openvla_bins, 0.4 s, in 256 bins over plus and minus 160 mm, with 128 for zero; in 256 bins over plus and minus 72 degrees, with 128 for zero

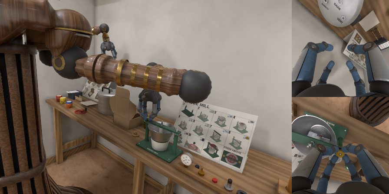R 15 121 976, -8 97 25, -43 -25 87, 23, tips 0 -21 178, 20 -1 178, 1 22 178, -22 0 177. L -334 -340 1528, 6 84 54, -66 44 -61, 69, tips 0 45 179, 45 0 179, 0 -44 179, -44 0 178. Base. Camera 1304, 8 -97 -25

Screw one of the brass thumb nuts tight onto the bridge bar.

128 127 128 122 198 146 10 128 128 128 128 129 128 128 129 129 128 128 128 128 128 128 128 128 128 90 128 128 128 128 128 128 128 128 128 128 128 128 128 128 128
